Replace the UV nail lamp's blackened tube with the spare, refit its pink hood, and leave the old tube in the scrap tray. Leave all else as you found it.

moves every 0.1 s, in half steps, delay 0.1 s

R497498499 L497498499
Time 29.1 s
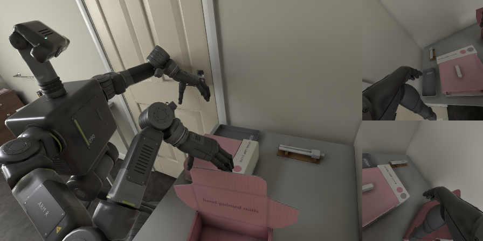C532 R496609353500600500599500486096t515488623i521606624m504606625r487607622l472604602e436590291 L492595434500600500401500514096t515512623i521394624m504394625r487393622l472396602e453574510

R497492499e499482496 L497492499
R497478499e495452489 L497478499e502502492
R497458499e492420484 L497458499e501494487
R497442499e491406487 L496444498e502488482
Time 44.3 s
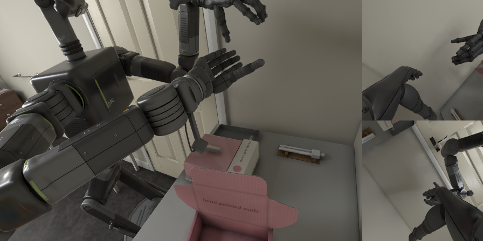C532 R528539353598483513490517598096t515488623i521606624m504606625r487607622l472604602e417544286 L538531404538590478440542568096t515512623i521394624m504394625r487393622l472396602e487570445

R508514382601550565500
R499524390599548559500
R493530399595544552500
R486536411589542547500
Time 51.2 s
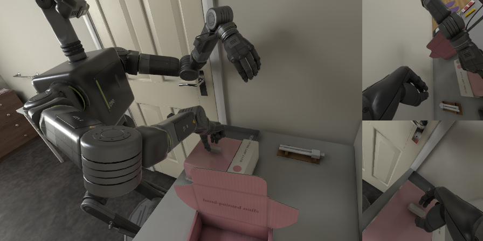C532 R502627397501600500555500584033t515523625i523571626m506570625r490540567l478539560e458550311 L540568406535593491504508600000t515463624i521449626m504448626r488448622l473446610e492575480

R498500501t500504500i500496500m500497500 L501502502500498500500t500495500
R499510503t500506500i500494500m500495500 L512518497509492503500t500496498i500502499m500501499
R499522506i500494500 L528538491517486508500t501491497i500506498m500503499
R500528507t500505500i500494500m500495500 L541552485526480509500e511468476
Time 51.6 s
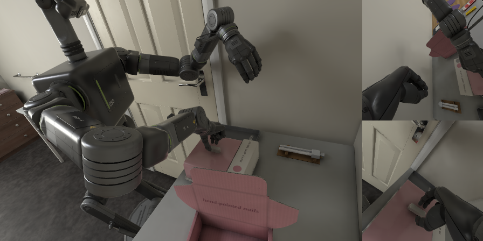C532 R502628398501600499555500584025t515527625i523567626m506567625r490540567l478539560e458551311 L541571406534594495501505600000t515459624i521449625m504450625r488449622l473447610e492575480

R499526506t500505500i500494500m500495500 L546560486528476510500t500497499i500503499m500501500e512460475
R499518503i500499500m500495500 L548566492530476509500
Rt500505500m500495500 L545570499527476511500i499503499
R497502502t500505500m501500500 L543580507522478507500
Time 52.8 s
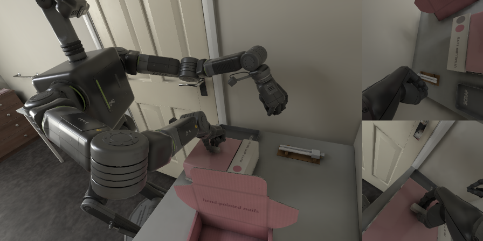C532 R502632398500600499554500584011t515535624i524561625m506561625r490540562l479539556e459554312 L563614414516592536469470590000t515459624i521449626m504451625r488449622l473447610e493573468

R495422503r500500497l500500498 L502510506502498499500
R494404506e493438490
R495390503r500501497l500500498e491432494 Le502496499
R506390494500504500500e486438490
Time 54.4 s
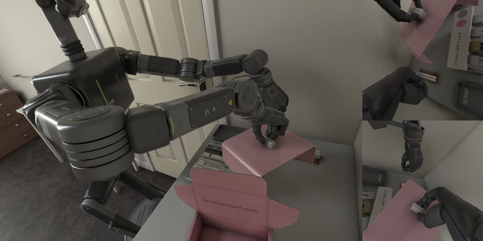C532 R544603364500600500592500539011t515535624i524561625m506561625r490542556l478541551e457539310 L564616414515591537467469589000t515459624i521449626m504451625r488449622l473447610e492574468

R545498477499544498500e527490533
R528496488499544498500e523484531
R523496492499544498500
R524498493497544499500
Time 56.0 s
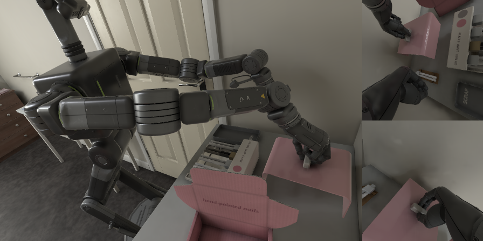C532 R568620354499600500584501445011t515535624i524561625m506561625r490542556l478541551e475547340 L564616415515591537467469589000t515459624i521449626m504451625r488449622l473447610e493574468

R496574501e504548528
R496554501
R496538501
R497520502
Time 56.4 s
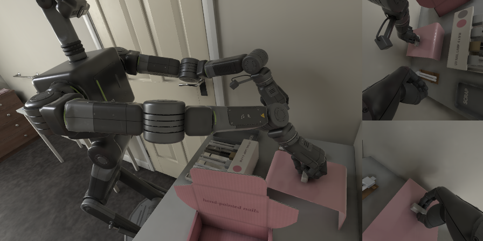C532 R568634354500600500584500446011t515535624i524561625m506561625r490542556l478541551e476557345 L564616415515591537467469589000t515459624i521449626m504451625r488449622l473447610e492574468

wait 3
Rt501508497i499497499m500495498
Rt499500500i500499500m500499500
R497496499t500499500i500501500m500501500
R497494499t500499500i500502500m500502500
Rt500499500i500503500m500503500
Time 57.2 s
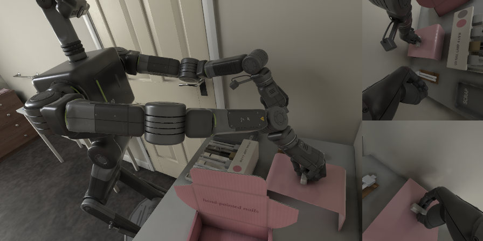C532 R568636355500600500584500446013t515533624i524561625m506561626r490542556l478541551e476559346 L564616415515591537467469589000t515459624i521449626m504451625r488449622l473447610e492574468

R496488501t500498500i500503500m500503500
R496468501t500492500i500507500m500507500r500499504l500499502
R494444502i500505500l501498505
R487434502500492500500r500497504
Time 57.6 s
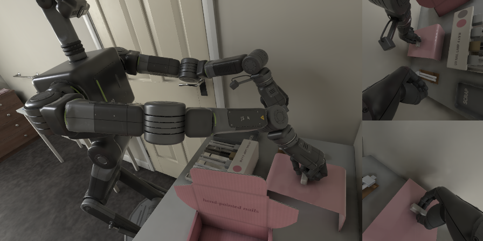C532 R568632354500600500584500446024t515528624i524567625m506567626r490541558l478541552e476556343 L564616415515591537467469589000t515459624i521449626m504451625r488449622l473447610e492574468

R474442505500482500500t500498500i500501500r500499505
R469460504498470501500r500500504l500500502
R467478505500462500500l500500502e479468447
R466490506500458500500r500500502e478478449
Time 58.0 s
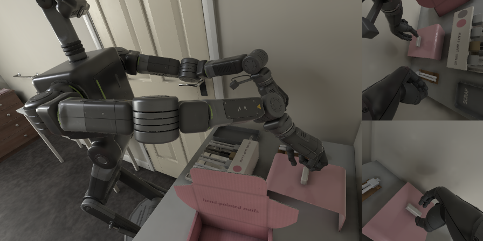C532 R565623355500600499589500454030t515524624i524569625m506569626r490540563l479539557e473549336 L564616415515591537467469589000t515459624i521449626m504451625r488449622l473447610e492574468

R463494505500456500500r500500502l500500502
R461496507500456500500
R463496505500456500500
R467498508501458502500
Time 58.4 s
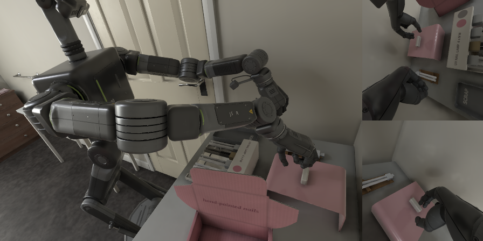C532 R559622356500600499598500481030t515524624i524569625m506570626r490540566l478539559e469546326 L564616415515591537467469589000t515459624i521449626m504451625r488449622l473447610e492574468

R469498508501458502500
R472498509500458500500
R472498512500458500500e482498476
R469498515500456500500
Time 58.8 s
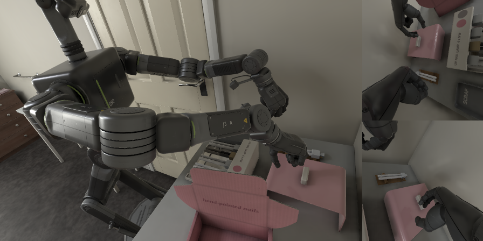C532 R553622357500600499600500508030t515524624i524569625m506570626r490540566l478539559e464546319 L564616415515591537467469589000t515459624i521449626m504451625r488449622l473447610e492574468

R464498519499456498500 L496498501500502500500
R445502537497458495500 L478506493498512504500
R426502554493460490500 L461512481495522511500
R412502578492462488500 L445518472493530514500
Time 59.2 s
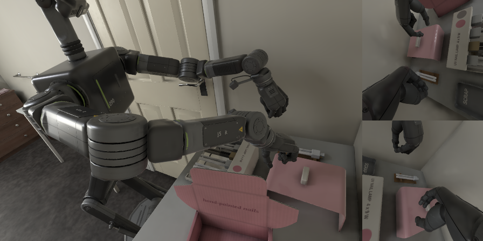C532 R546623360501600498594499535030t515524624i524569625m506570626r490540566l478539559e461546314 L563616414516592537470469590000t515459624i521449626m504451625r488449622l473447610e492574468

R411502586491464487500e489494488 L441518469494534516500
R413504594491462487500 L440520471494536516500
R419506592491462487500 L440522471492536517500
R424506591492462488500 L441520469492534517500
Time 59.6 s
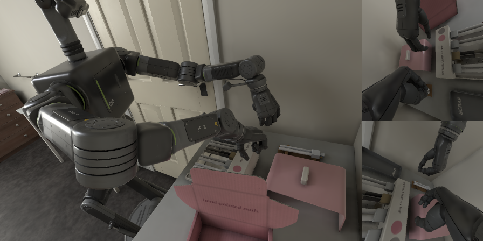C532 R531624375511599494582494557030t515524624i524569625m506570626r490540566l478539559e458545310 L553621408514594530492471595000t515459624i521449626m504451625r488449622l473447610e491578468

R424508591492460488500 L440522468492534517500
R426510588491460487500 L444522470494534516500
R431516580491462487500 L449526474494534516500
R446532563493472490500 L460534479494526513500
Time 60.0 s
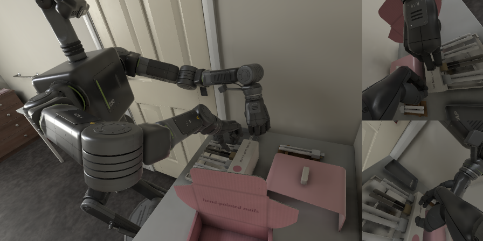C532 R517625392521597493564492576030t515524624i524569625m506570626r490540566l478539559e459549312 L542625402509597523516476596000t515459624i521449626m504451625r488449622l473447610e489581465

R462548544497482495500e512538518 L472542487496516508500
R481554522 L485540496
R492546510 L492534498
R497528502 L497520502
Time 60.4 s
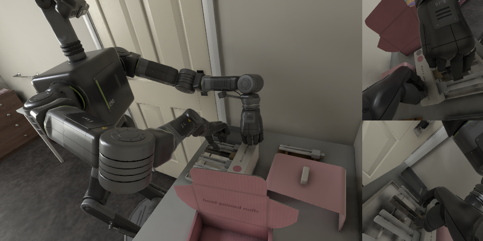C532 R510633401527596493552492585030t515524624i524569625m506570626r490540566l478539559e462556316 L536632398506598519530480593000t515459624i521449626m504451625r488449622l473447610e487584462

R498510501
hold
hold
hold
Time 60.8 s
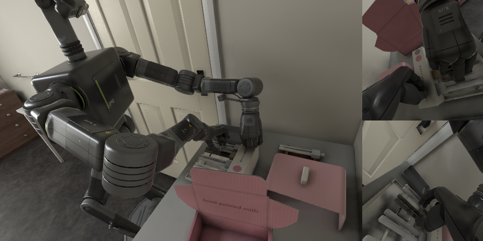C532 R509637401526596493552492585030t515524624i524569625m506570626r490540566l478539559e461559316 L536634398506598519530480593000t514460624i521451625m504451625r488449622l473447610e487585462

hold
R498514501
R498530501 Lt501496499i501500500
R498538501
R499532503
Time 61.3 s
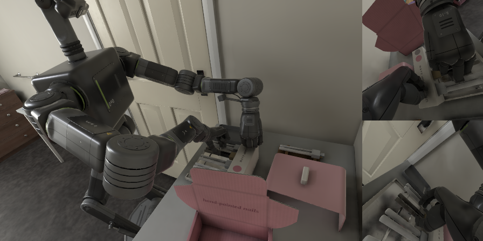C532 R510639401526596493552492585030t515524624i524569625m506570626r490540566l478539559e461561316 L536634398506598519530480593000t514460624i521451625m504451625r488449622l473447610e487585461

R499518503
hold
Lt501497499
hold
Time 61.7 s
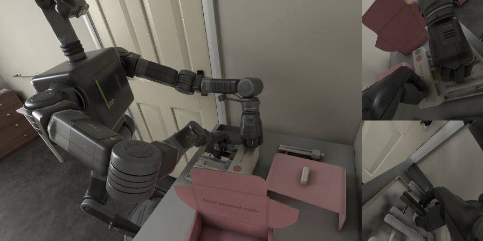C532 R510644401526596493552492585030t515524624i524569625m506570626r490540566l478539559e461565317 L536634398506598519530480593000t515461624i522451625m504451625r488449622l473447610e487585462

hold
Rt500505500i500496500m500494500 L498508504
L498514504
Rt500505500i500496500m500494500 L499518506i500499500
Rt500501500i500499500m500499500 L500522507
R500500500t502518495i499492498m499491496r500500499l501500499 L500526507t500496498
